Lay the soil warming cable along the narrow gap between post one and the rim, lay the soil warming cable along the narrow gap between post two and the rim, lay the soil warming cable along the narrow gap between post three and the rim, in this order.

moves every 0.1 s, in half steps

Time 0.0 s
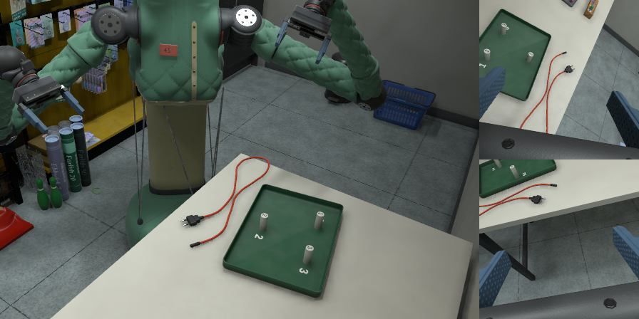C534 R397656506573553457449501414110e303718595 L548613543466558426406475523110e635677626

R499498502500500500460 L499498502
R510498508500500500460 L510498508500498500500
R528502516499498502460 L526498515500494500500
R552504526501496504460 L546496526500488500500
R569508534501494504460 L562496534500484500500e521500562
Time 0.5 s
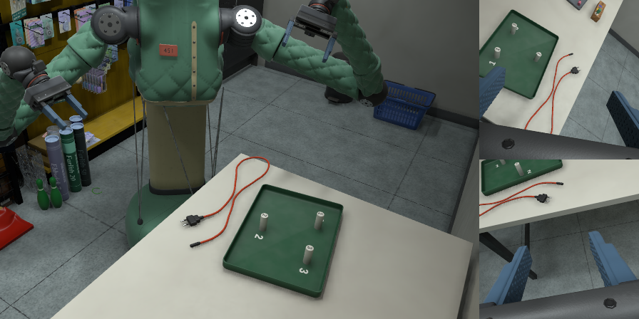C534 R402657508573555458450501413062e304718593 L553613546470558424405475519110e638676632

R582510538503494505500 L575498540500482500500e522504577
R593512542503494505500e539508454 L585498543500480500500e522506586
R599512544503494505500e547510448 L588498545500480500500e516510584
R599514544503492505500e552510448 L588498545500478500500e507520572
R600514547502492507500e557510445 L588498545500478500500e501528559
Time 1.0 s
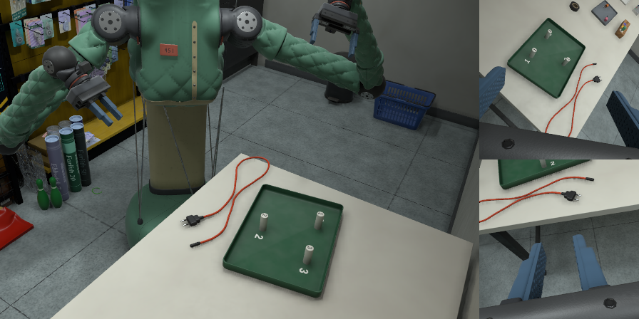C534 R429661520572559464455500411030e313720583 L577613558485558420403474500110e642678653

R598516546500492506500e564510443 L590498545501478498500e495534545
R598516546503492505500e568512443 L583498543501478498500e493534532
R596516547503492505500e574512443 L569496538501480498500e495522534
R596516547502492507500e580512445 L555496531500484500500e504502550
R596516547502492507500e586512447 L540496524500490500500e505496546
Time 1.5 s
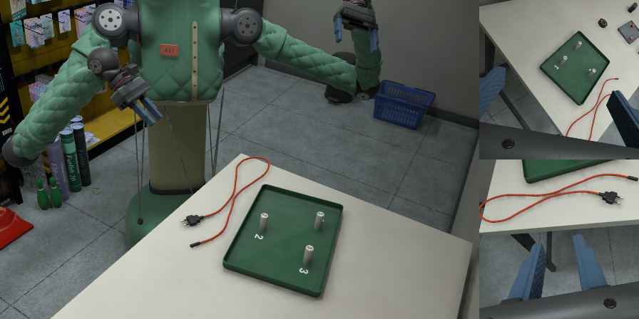C534 R452665531571564469461499408030e331722568 L595613567497558418404474485110e641685664

R596516547503492505500e589510450 L522496516501494498500
R594518547503492505500e591510455
R594520547502492507500e597510457
R593518549502492507500
R596520552502492507500
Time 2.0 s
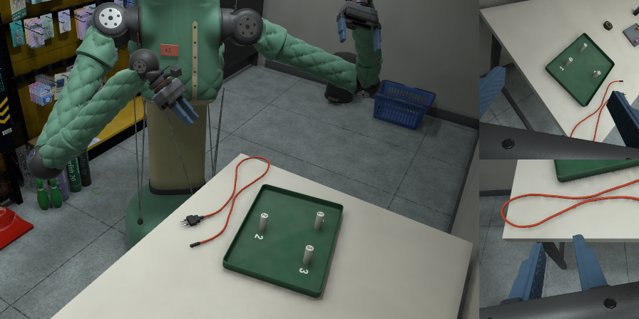C534 R481671544568569476468499405030e355724557 L599613568500558419405475483110e641684668

R595522551502490507500 L497496503
R593524549504490508500
R591526548504490508500e599508483
R591528548503490510500e599510487
R591532550503488510500e596508492
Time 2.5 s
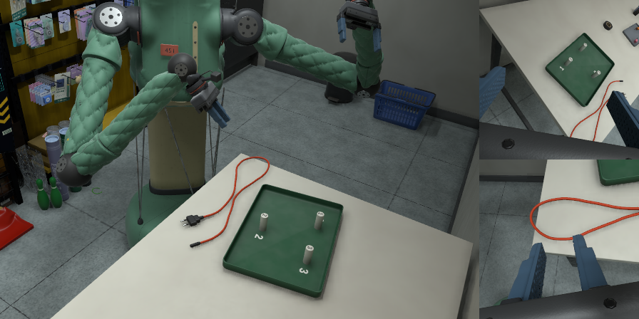C534 R505679557564575484477499403030e380726551 L598613568500558419405475483110e642684668

R590540547503488510500e586506495
R585546542502486511500e578506501
R581558536503488510500
R571570528502492507500
R549578517501496503500
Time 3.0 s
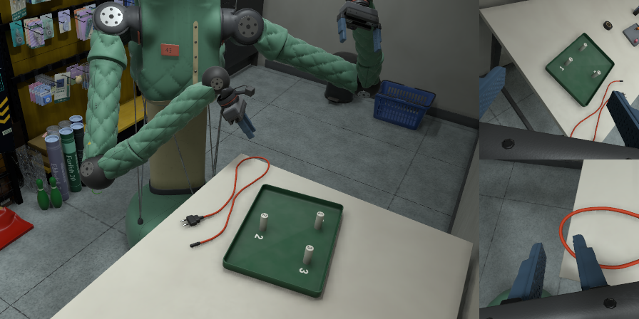C534 R527695566559580491486499401030e398728552 L599613568500558419405475483110e642684668

R527576503
R510566495
R502548494500500500500
R499528497e493516515
R499510497
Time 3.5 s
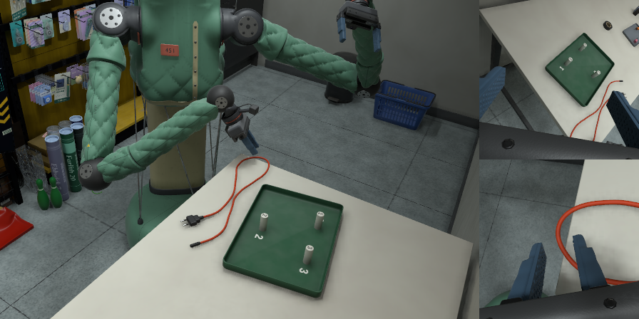C534 R529708565559581492487500401030e394734558 L598613569500558419405475483110e642684668

hold
hold
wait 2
R497496503
R497494503 L495494503
R497494503 L494492504
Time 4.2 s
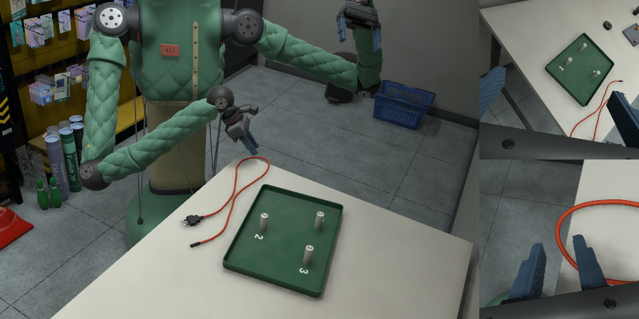C534 R529708565559580492486500401030e394735558 L598613568500558419405475483110e642684668

hold
hold
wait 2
R502502501
R504506501
R504506501
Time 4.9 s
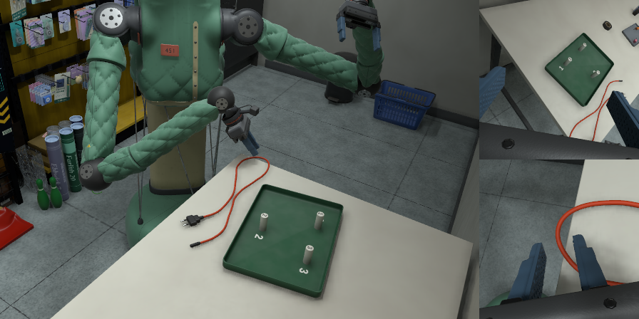C534 R530709565559580492487500401030e394735558 L598612569500558419405475483110e642683668

R504506501500498500500
R504508499
R504508499
R502508501
R499508502
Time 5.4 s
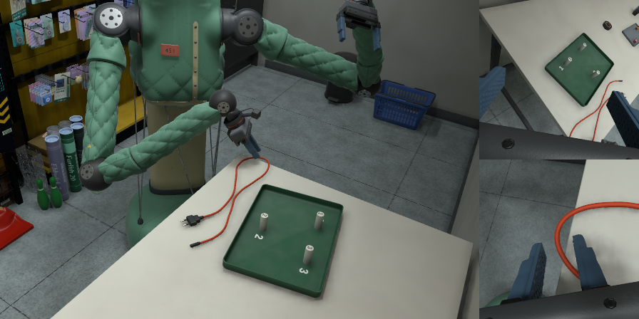C534 R531712565559581492487500401030e394735559 L598612569500558419405475483110e642683668

R497510503
R499508502
R499508502
R497508501
R497510501
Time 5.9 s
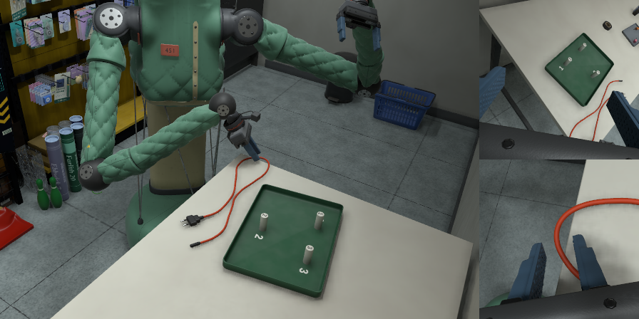C534 R531714565559580492487500401030e393736560 L598612569500558419405475483110e642683668

R497498501
hold
hold
hold
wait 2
R497498501500500500470
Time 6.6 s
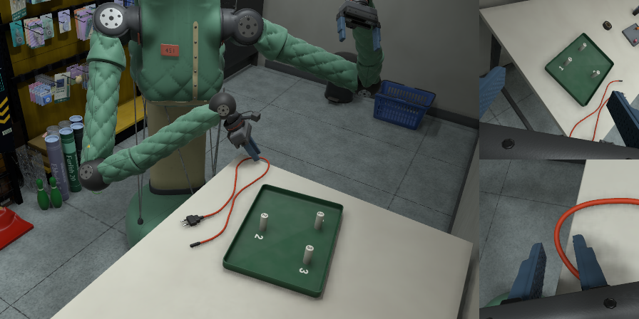C534 R531714565559580492487500401030e393736560 L598612569500558419405475483110e642683668

hold
hold
hold
hold
hold
R497492501502502501500
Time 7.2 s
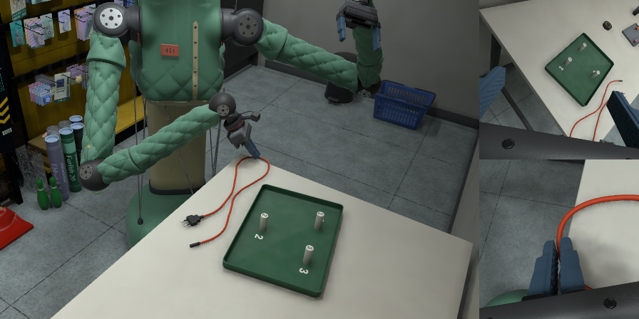C534 R531714565559580492487500401005e393736560 L598612569500558419405475483110e642683668

R499480497502510501500
R501460492501518498500
R500436487498524499500
R496422482500528500500
R495420477500532500500e536440445
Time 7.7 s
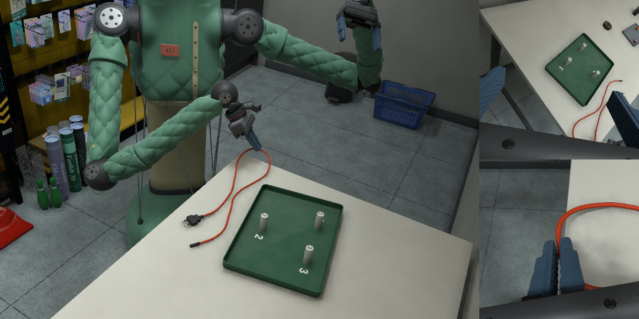C534 R531703562557580484472500404005e400733556 L598612569500558419405475483110e642683668

R496422475498538499500e523410421
R494424475498540499500e517390413
R493422477500540500500e518384417
R493422477500540500500e520378422
R496420475498540499500e522374429
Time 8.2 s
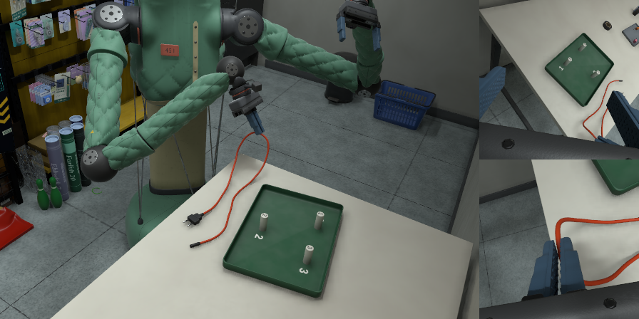C534 R531683555548580464440500420005e405706536 L598612569500558419405475483110e642683668

R496420473498540499500e524370436
R498420470498540499500e524362443
R500424470500538500500e522364453
R502424469500540500500e522360459
R505428468498540499500e525362470
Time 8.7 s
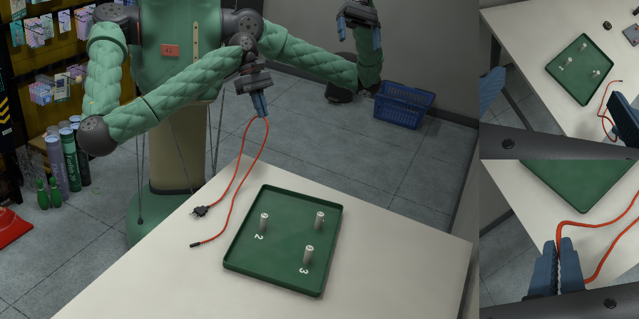C534 R531664547533579449416500446005e411670522 L598612569500558419405475483110e642683668

R507434467498540499500e524364479
R511440468499540497500e525368487
R520450465499538497500e527370494 Le498510499
R538456456500530500500e531362502
R557468445502522501500e537360510
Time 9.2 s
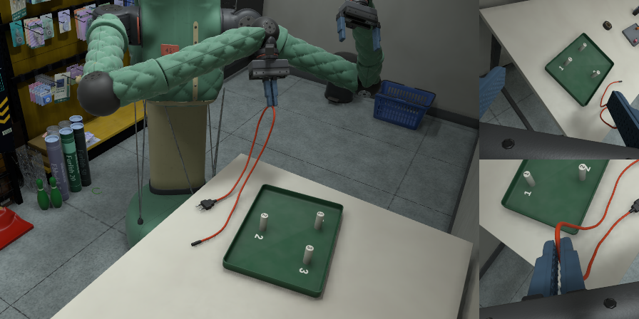C534 R537651537514579440403500477005e417634519 L598612569500558419405475483110e642683668

R573488440503514499500e542372519
R583510437501510498500e554420521
R581530435501508498500e564482517
R580544432503506499500
R571552429503506499500
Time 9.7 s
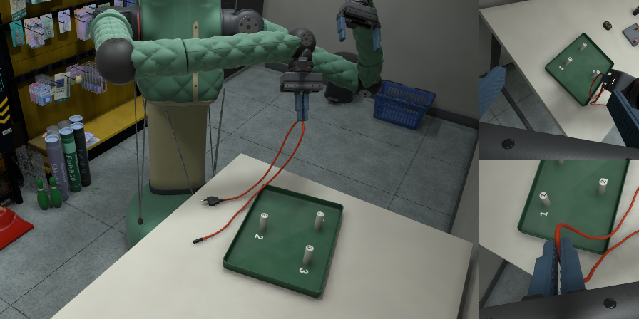C534 R555653522507580440401500487005e430617523 L598612569500558419405475483110e642683668

R561554426500504500500
R550556420498502499500
R544558414499502497500
R531556409501502498500
R521560408500502500500
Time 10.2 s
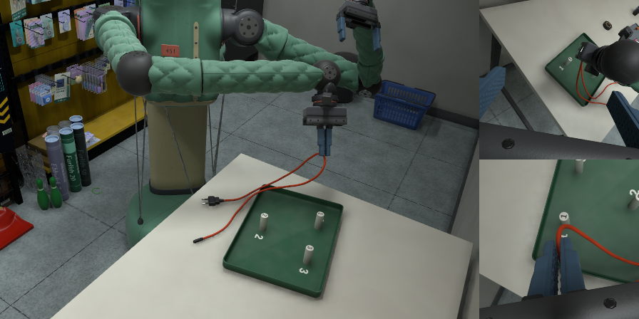C534 R571669498504581441400500492005e441626526 L598612569500558419405475483110e642683668

R514566408500502500500
R511570417501502498500
R510572438
R511566461
R510556482
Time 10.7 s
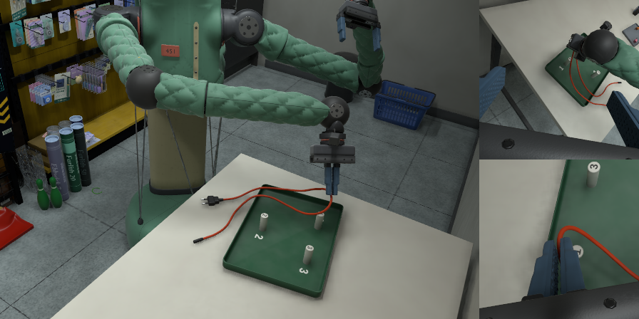C534 R575686479503581441400500495005e446636527 L598612569500558419405475483110e642683668

R507540492
R503518499
R499504502500500500500
hold
hold
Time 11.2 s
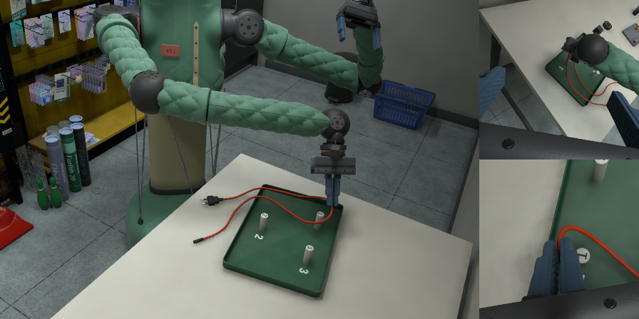C534 R576692478503581441400500494005e448639528 L598612569500558419405475483110e642683668

hold
hold
R503512505
R505528510
R508544513498500499500
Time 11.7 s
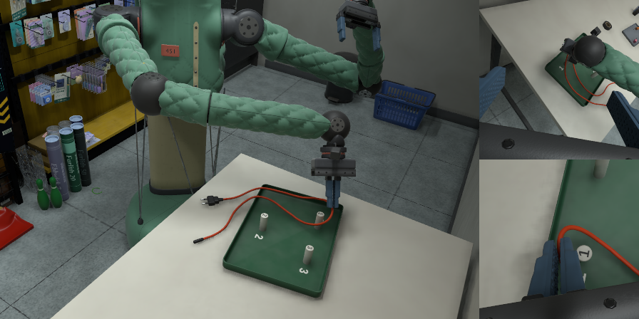C534 R577695479503581441400500494005e449641528 L598612569500558419405475483110e642683668

R509550511498502499500
R508556509
R504554508
R500544506
R497532503
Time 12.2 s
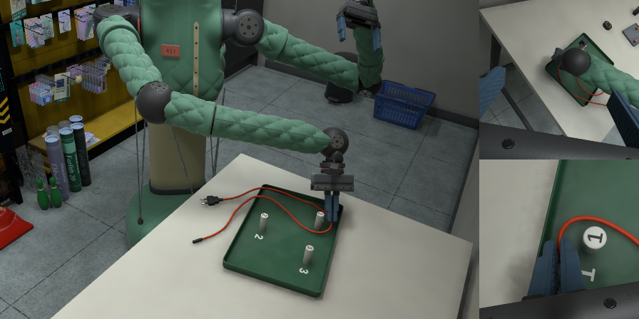C534 R579709481503580441400500495005e452649530 L598612569499558419405475483110e642683668

R496518501
R496510501
R497504501
hold
hold
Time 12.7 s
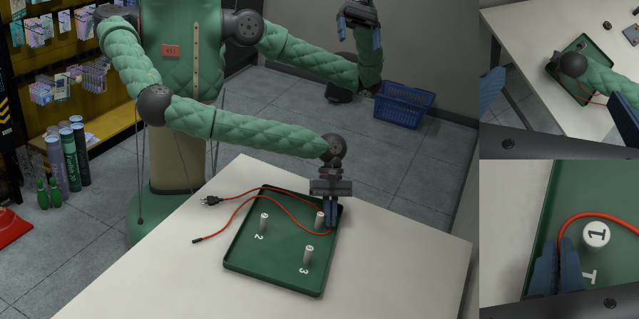C534 R579713480503580441400500495005e452650530 L598612569500558419405475483110e642683668

R497496501500500500510
R497496501500500500507
hold
hold
R497494503
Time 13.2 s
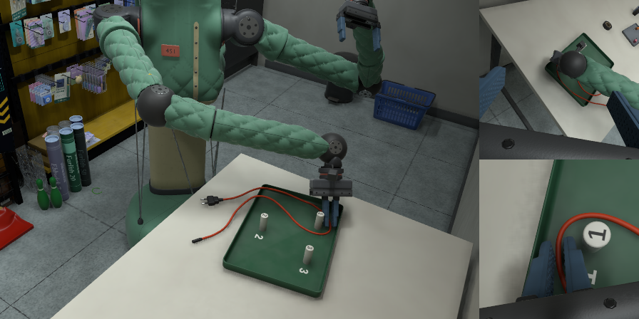C534 R579713480503580441400500495012e452650530 L598612569500558419405475483110e642683668

R495478503
R496456501
R504430501
R508416503
R482414504500508500500
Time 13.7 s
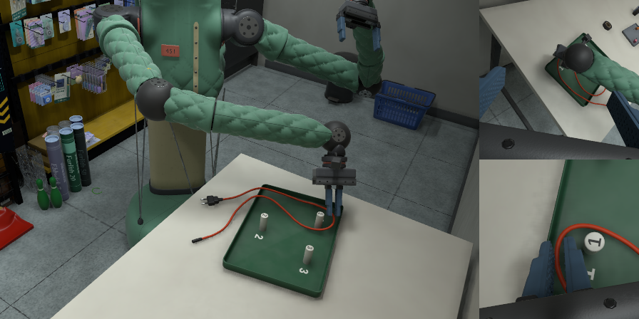C534 R579701480503580441400500495012e452644530 L598612569500558419405475483110e642683668

R446418505500520500500
R411436508498528499500
R391450509497530501500
R382464511499530502500
R380472512499528502500
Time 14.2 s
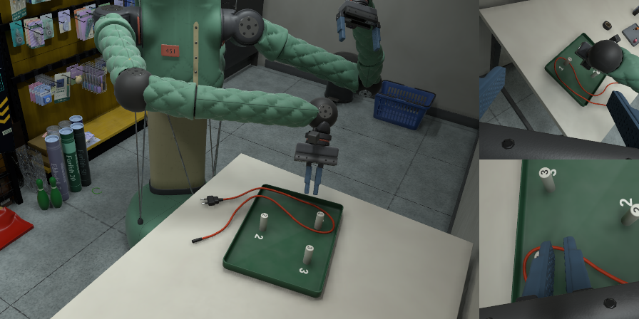C534 R561686482491580440401500514012e437636524 L598612569500558419405475483110e642683668

R380480512500526500500
R379484509500526500500
R375490508499528502500e427478486
R375496508499530502500e431440491
R376502504499532502500e434428496
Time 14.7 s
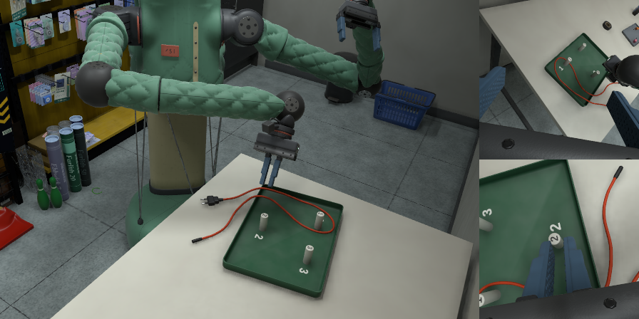C534 R530683484478579443407500537012e414629519 L598612569499558419405475483110e642683668

R380514499499532502500e439436500
R396540488502524501500e446478498
R415562477502514501500e455518495
R447576469e477544494
R481570470e508542496
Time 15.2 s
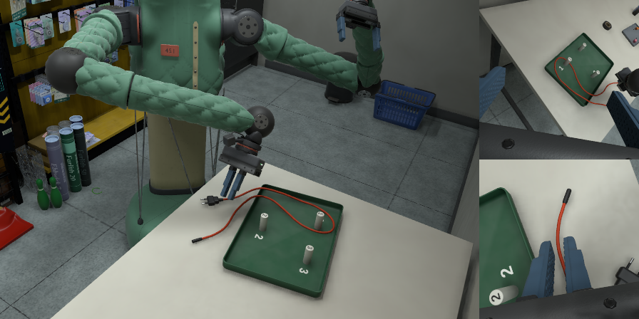C534 R504694480467579448416500554012e399624518 L598612569500558419405475483110e642683668

R500558477e522542497
R505538485e522530499
R501518492e517518499
Re511514499
hold
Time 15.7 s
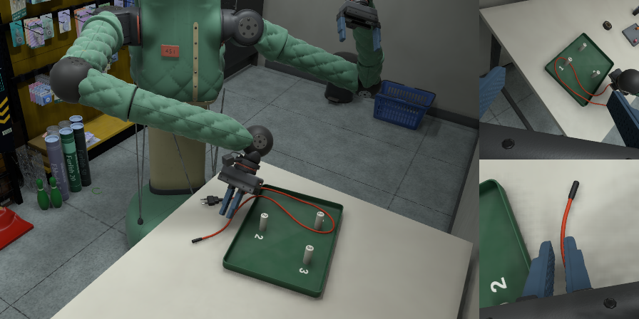C534 R505704475466579449416500555012e401629518 L598612569499558419405475483110e642683668

hold
hold
hold
R499496502
R499496502
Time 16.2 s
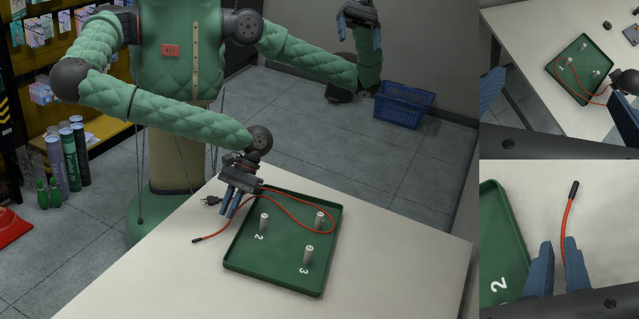C534 R505704475466579449416500554012e401629517 L598612569500558419405475483110e642683668

R499496502
hold
hold
R489504490498504499514
R478510478498506499500
R475524475500506500500
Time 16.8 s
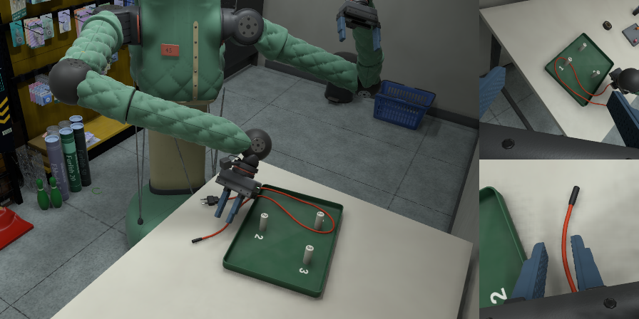C534 R502705472465579449418500557026e400630517 L598612569499558419405475483110e642683668

R479536480500506500500
R489536490
R496526499
R501516504
R501510504
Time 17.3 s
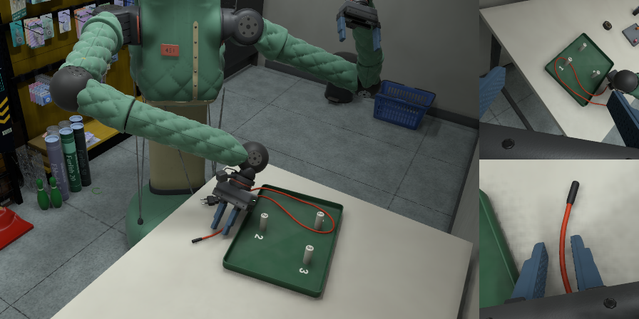C534 R501713470464579450419500559026e400635517 L598612569500558419405475483110e642683668

hold
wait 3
R497498503
R495498503
hold
hold
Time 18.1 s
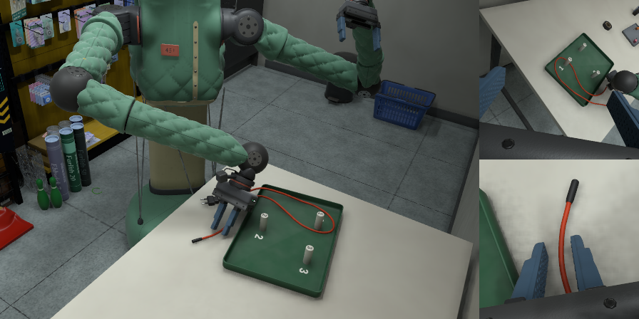C534 R501714470464579450419500559026e400635517 L598612569500558419405475483110e642683668

hold
R497498501500500500474
hold
hold
hold
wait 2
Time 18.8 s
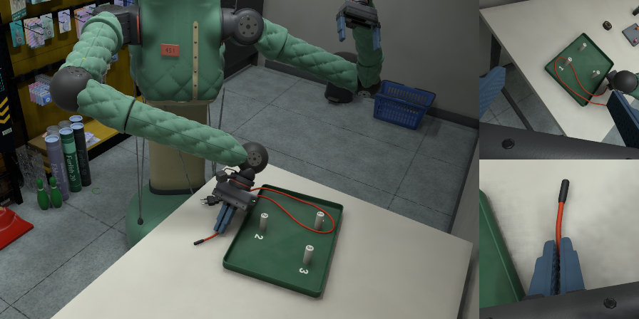C534 R501714470464579450419500559005e400635517 L598612569500558419405475483110e642683668

R496488501501498498500
R494470500501496498500
R494448494500492500500
R499430483500488500500
R512428464500482500500e508462503
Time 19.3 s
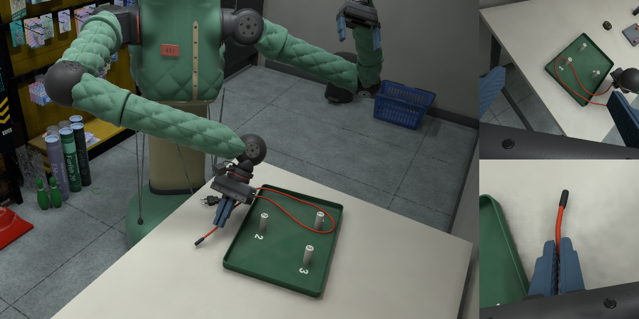C534 R500705469467579448416500554005e397630517 L598612569500558419405475483110e642683668

R530438443500472500500
R550454428498466499500
R564464423496464499500
R575470428496466499500
R588474441496466499500
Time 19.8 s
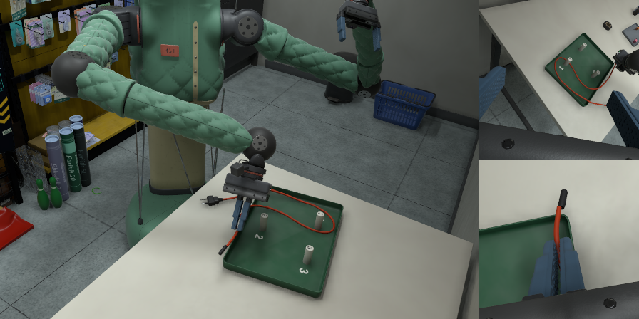C534 R514694451482578441404500529005e404625518 L598612569500558419405475483110e642683668

R600478462496468499500
R607484484496470499500
R610488499496472499500e595512513
R611494510498472499500
R609500516
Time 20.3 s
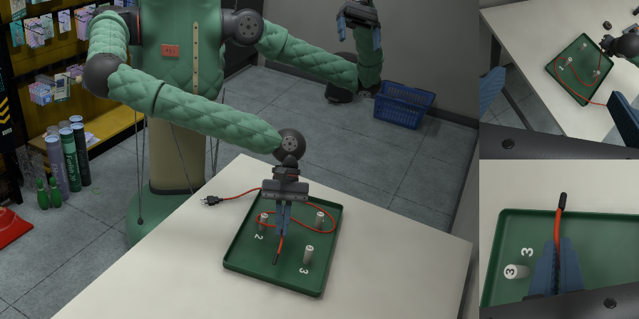C534 R542691446498577437400500503005e423625521 L598612569500558419405475483110e642683668

R602512516501502498500
R592518514503518499500
R575520511503524499500
R553516505502522501500
R537514504502518501500
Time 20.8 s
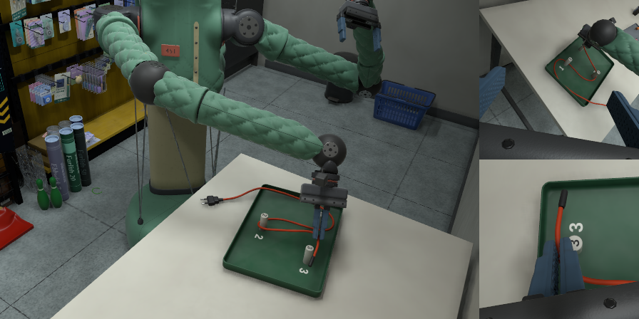C534 R564696449491579439401500515005e451633529 L598612569499558419405475483110e642683668

R520506503500512500500
hold
hold
hold
hold
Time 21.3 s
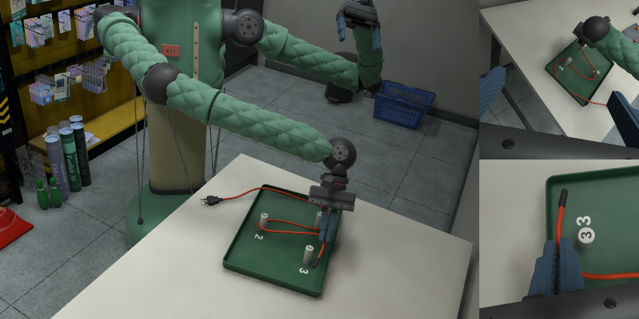C534 R566697449488579440402500520005e457634532 L598612569500558419405475483110e642683668

hold
R499496504
hold
hold
hold
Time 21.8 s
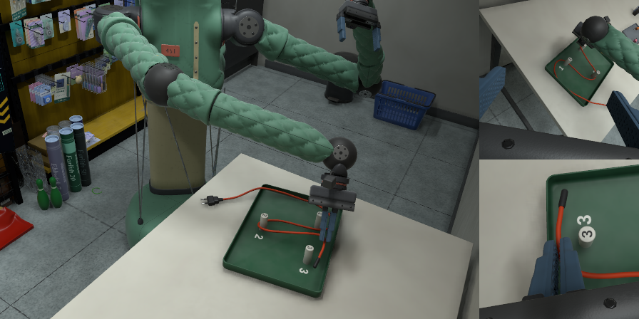C534 R567697449488579440402500520005e457634532 L598612569500558419405475483110e642683668

R497512503501502498500
R496530505
R497546508498502499500
R498548506
R499542504
